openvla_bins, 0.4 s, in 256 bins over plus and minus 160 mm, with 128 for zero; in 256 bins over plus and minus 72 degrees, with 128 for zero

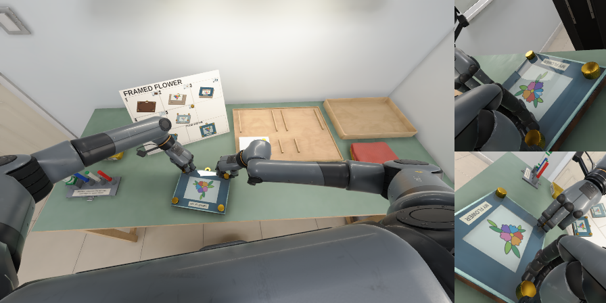R 0 101 728, 0 54 84, -97 -20 13, 15, tips 16 32 123, 25 64 124, 6 62 123, -13 42 57. L -184 76 745, 0 55 84, -89 -38 24, 14, tips 16 -30 123, 25 -63 125, 6 -60 123, -13 -41 57. Base. Head -9 57. Camera 1470, 0 -54 -84

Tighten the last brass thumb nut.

129 126 128 128 167 189 1 128 128 128 128 128 128 128 128 128 128 128 128 127 129 128 128 168 190 0 128 129 128 128 127 128 128 128 128 128 127 128 128 128 128 128 128
